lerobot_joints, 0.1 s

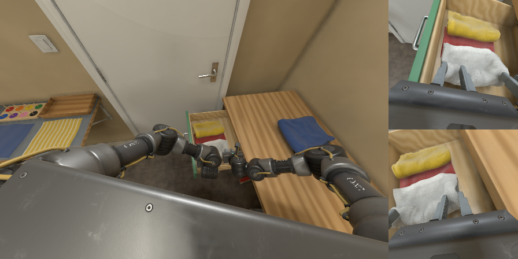R joints 56 23 -127 92 20 -60 92, 508 -127 767, 71 13 -69, 25 -96 9, 25. L joints 49 -6 -109 73 -71 -81 12, 455 20 768, 70 17 -70, 29 -96 5, 30. Torso joints 847. Base. Head 12 56. Camera 120 15 1531, 55 12 -83, 21 -98 0
{"right_j1.pos": 55.6, "right_j2.pos": 22.9, "right_j3.pos": -127.3, "right_j4.pos": 92.1, "right_j5.pos": 19.6, "right_j6.pos": -60.3, "right_j7.pos": 92.3, "right_grip.pos": 23, "left_j1.pos": 48.6, "left_j2.pos": -5.6, "left_j3.pos": -108.8, "left_j4.pos": 73.3, "left_j5.pos": -71.1, "left_j6.pos": -81.1, "left_j7.pos": 12.1, "left_grip.pos": 28, "t1.pos": 847.3, "forward.pos": 0.0, "left.pos": 0.0, "turn_left.pos": 0.0, "pan.pos": 12.0, "tilt.pos": 56.1}

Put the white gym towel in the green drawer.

{"right_j1.pos": 56.2, "right_j2.pos": 24.7, "right_j3.pos": -123.9, "right_j4.pos": 95.5, "right_j5.pos": 14.3, "right_j6.pos": -61.8, "right_j7.pos": 93.2, "right_grip.pos": 29, "left_j1.pos": 46.0, "left_j2.pos": -3.3, "left_j3.pos": -100.7, "left_j4.pos": 76.1, "left_j5.pos": -74.8, "left_j6.pos": -84.9, "left_j7.pos": 8.6, "left_grip.pos": 30, "t1.pos": 847.5, "forward.pos": -0.2, "left.pos": 0.0, "turn_left.pos": 0.0, "pan.pos": 12.1, "tilt.pos": 55.9}
